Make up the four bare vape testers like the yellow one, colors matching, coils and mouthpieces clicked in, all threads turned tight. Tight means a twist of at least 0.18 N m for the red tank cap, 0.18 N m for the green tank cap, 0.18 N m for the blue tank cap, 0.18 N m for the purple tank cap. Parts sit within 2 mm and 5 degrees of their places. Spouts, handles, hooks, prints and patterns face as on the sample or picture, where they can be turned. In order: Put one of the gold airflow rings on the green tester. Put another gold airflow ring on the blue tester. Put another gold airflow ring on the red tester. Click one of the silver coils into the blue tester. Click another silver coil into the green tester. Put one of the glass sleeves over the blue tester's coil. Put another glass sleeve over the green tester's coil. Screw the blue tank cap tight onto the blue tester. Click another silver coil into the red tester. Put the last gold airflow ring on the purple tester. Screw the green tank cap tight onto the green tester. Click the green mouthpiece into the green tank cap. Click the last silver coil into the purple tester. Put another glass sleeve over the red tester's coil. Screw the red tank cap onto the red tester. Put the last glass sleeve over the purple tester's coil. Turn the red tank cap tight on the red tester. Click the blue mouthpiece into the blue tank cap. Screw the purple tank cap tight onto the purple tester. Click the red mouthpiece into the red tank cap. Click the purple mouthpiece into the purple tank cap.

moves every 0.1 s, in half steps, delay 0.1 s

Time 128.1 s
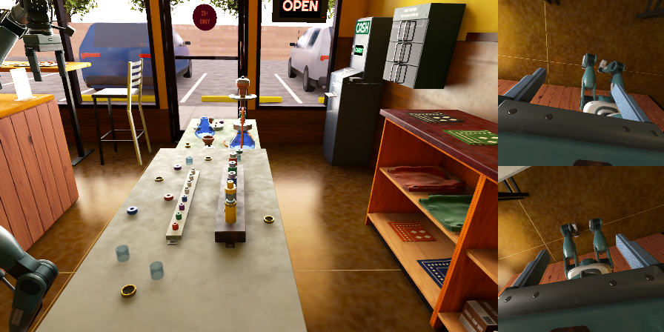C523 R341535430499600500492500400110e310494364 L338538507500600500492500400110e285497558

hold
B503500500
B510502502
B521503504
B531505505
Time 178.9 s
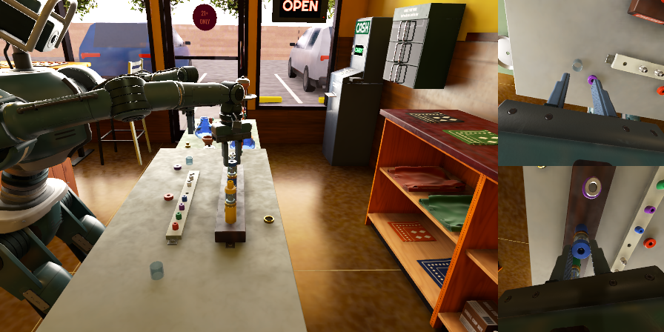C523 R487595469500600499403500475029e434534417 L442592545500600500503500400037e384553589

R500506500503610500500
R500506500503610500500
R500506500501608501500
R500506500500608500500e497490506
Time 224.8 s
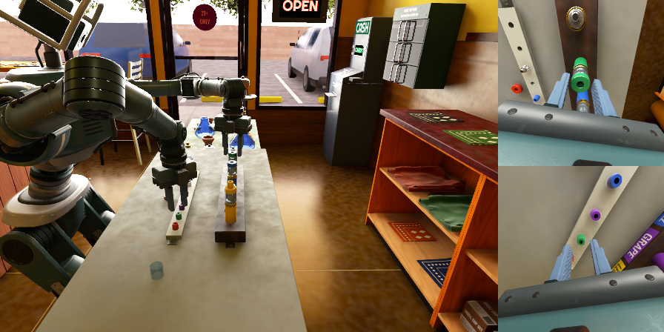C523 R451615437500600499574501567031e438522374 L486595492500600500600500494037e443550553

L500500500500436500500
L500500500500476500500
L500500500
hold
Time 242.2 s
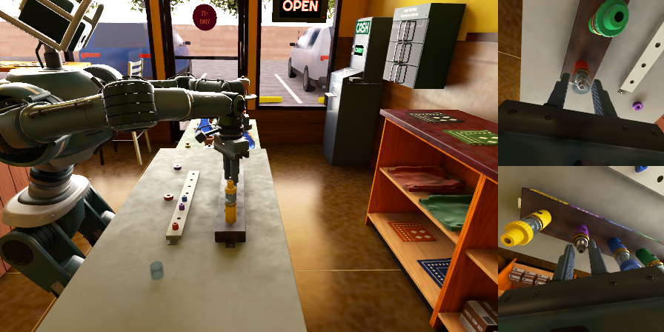C523 R488597448500600500438500578023e446531387 L485598514500600499402500481037e435551569

R477470481500470500519e485478475 L485460487500464500507
R456488461500472500500 L467470473500464500500
R443506447500472500500 L451484458500464500500
R437514438499472501500 L441496448501464501500e505492493
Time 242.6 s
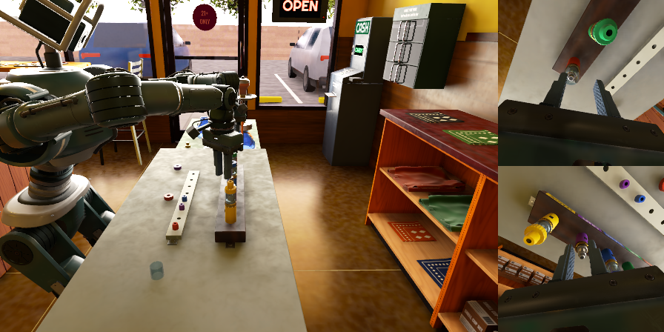C523 R479594441500600500422501563023e442528377 L479592508501600499411500455044e435549569

R438518435499472501500 L436508445501464501500
R439520434500470503500 L433516445499464501500
R443524433501470501500 L434522444499464501500
R446526430500472500500 L436524445500462500500
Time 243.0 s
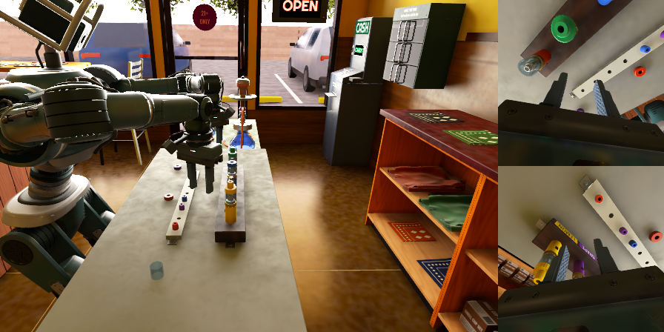C523 R466598426500600500410500544042e432531361 L464595496500600499426500433044e437549566

R451526426499472501500 L437526446500462500500
R453526426499472501500 L437530446499464501500
R458530425499472501500 L438534448500464503500
R462530423499472501500e430522448 L438536448501464501500
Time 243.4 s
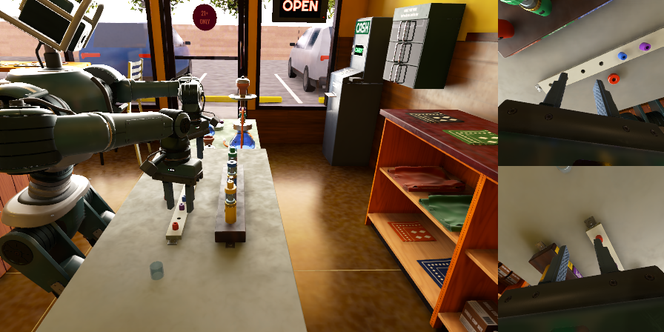C523 R456604410500600500403500524042e418537347 L451601485500600499447499415044e441553559

R468532421500472500500 L441538448500464500500e519518455
R474532418500472500500 L444544451499462501500e516522455
R481532420499470501500 L449546457499462501500e513526458
R490530427499470501500 L458548466500464500500
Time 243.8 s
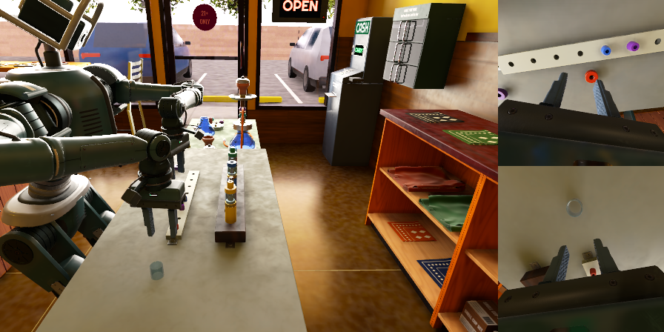C523 R449611393499600500400499502042e402542337 L438610474499600500472499404044e444558549

R497524443500472500500 L473542476500464500500
R500516462500472500500 L486532488500464500500
R502508479497478500500 L494518497500472500500
R502502493497488500500 L499506499
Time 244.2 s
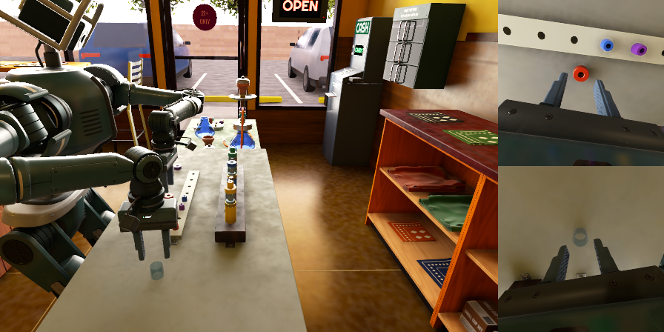C523 R449615383499600499402499483042e395546335 L434617471500600500497500400044e445563545

hold
L500500500500500500500
hold
L501506501
L500514500
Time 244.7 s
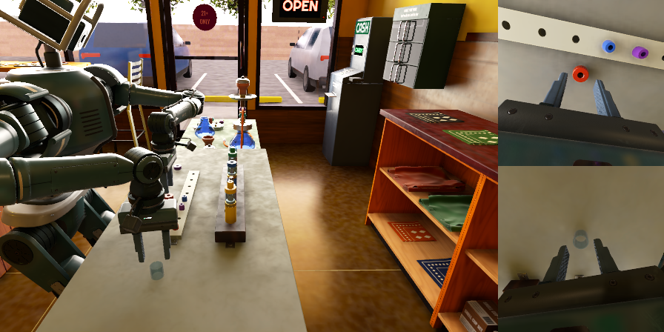C523 R449615383499600499402499481042e395546335 L434618471500600500498500400044e445563545

L500524500
L500534500
L500532500
L500524500
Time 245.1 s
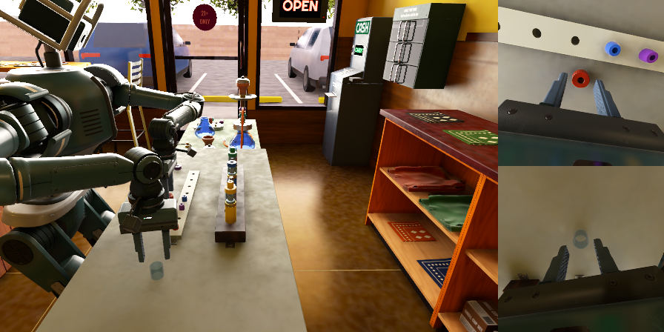C523 R449615383499600499402499481042e395546335 L434624471500600500498500400044e444566545

L500514500
hold
hold
L500500500500500500477
hold
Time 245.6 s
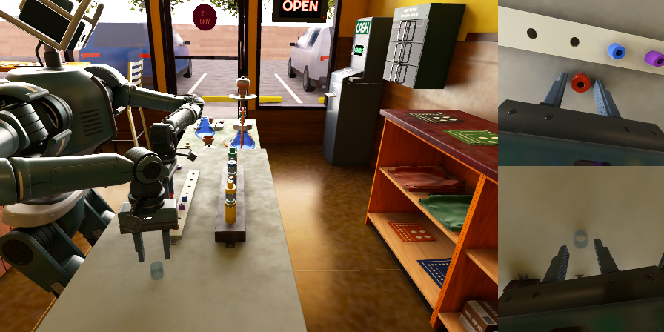C523 R449615383499600499402499481042e395546335 L434626471500600500498500400044e444567545

hold
hold
hold
hold
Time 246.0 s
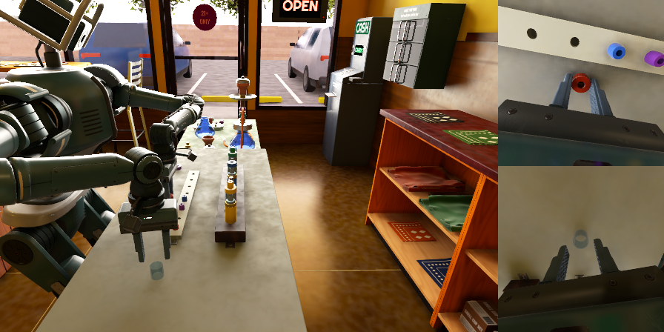C523 R449615383499600499402499481042e395546335 L434626471500600500498500400028e444567545

hold
L500500500500500500490
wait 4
R500512500 L501488501500486500500
R500524500 L507472505500472500500
R500534500 L521456516500466500500
R500538500 L536444530500466500500
